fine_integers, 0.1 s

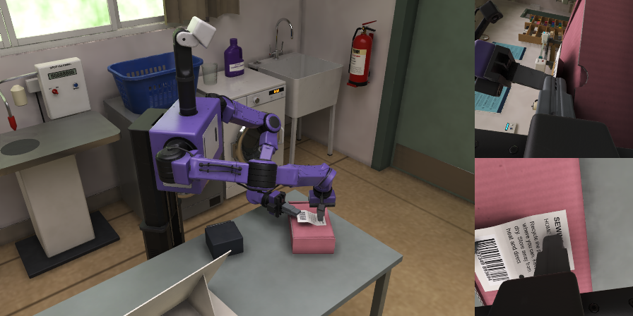R 549 12 889, 0 14 -99, 98 18 3, 0. L 456 18 891, 87 -49 0, 0 1 -100, 0. Base. Camera 533 -1328 1889, -20 85 -49, 98 21 -3
54929,1221,88899,-19483,-23478,-1699,0,45611,1750,89143,-9184,15790,-15703,13,0,0,0

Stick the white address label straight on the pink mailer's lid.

54970,1229,88347,-19461,-23448,-1700,30,45528,1757,89134,-9231,15732,-15787,1412,24,0,1
